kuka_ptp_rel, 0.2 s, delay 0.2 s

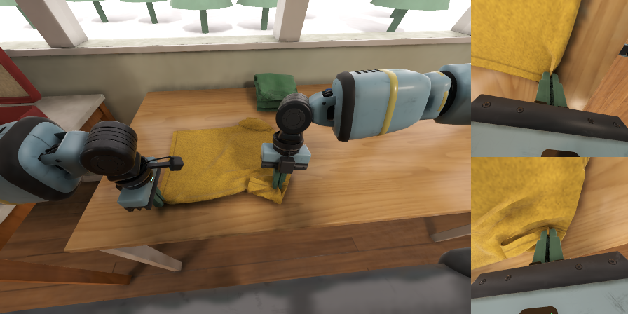R joints 138 35 -115 108 112 -74 75, 438 -147 20, -24 4 -97, -16 -99 0, 3. L joints 118 48 -91 126 85 -89 -11, 417 184 14, 0 0 -100, -100 -1 0, 3. Torso joints 321. Base. Head -5 50. Camera 217 -7 417, 64 -6 -77, -9 -100 0

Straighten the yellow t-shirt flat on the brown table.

R: PTP_REL {A1 2.36, A2 0.67, A3 0.55, A4 3.38, A5 -2.55, A6 0.34, A7 2.55}
R: GRIP(2.9)
L: PTP_REL {A1 0.16, A2 -0.15, A3 0.17, A4 -0.17, A5 0.27, A6 -0.18, A7 -0.04}
L: GRIP(5.6)
